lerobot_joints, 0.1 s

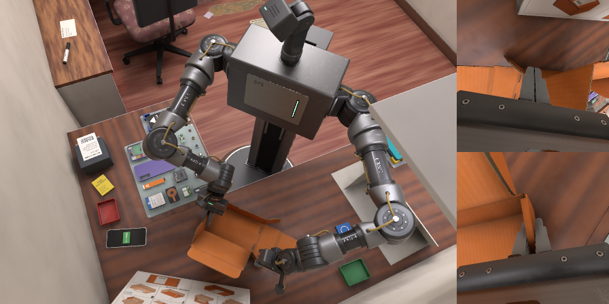R joints 83 5 -117 107 -73 -51 13, 521 -68 31, 60 2 -80, 3 -100 0, 9. L joints 92 35 -110 91 -46 11 -25, 589 178 107, 10 -44 -89, 10 -89 45, 0. Torso joints 783. Base. Camera 835 136 1352, -42 -18 -89, -44 90 3
{"right_j1.pos": 83.0, "right_j2.pos": 4.9, "right_j3.pos": -117.4, "right_j4.pos": 106.6, "right_j5.pos": -73.0, "right_j6.pos": -50.8, "right_j7.pos": 13.3, "right_grip.pos": 8, "left_j1.pos": 92.2, "left_j2.pos": 35.4, "left_j3.pos": -110.0, "left_j4.pos": 90.8, "left_j5.pos": -46.2, "left_j6.pos": 11.0, "left_j7.pos": -24.7, "left_grip.pos": 0, "t1.pos": 782.7, "forward.pos": 0.0, "left.pos": 0.0, "turn_left.pos": 0.0}

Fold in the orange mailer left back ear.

{"right_j1.pos": 82.5, "right_j2.pos": 4.4, "right_j3.pos": -118.0, "right_j4.pos": 106.2, "right_j5.pos": -73.2, "right_j6.pos": -52.2, "right_j7.pos": 14.0, "right_grip.pos": 0, "left_j1.pos": 88.7, "left_j2.pos": 31.9, "left_j3.pos": -111.3, "left_j4.pos": 79.9, "left_j5.pos": -43.0, "left_j6.pos": 16.5, "left_j7.pos": -34.0, "left_grip.pos": 5, "t1.pos": 782.7, "forward.pos": 0.0, "left.pos": 0.0, "turn_left.pos": 0.0}
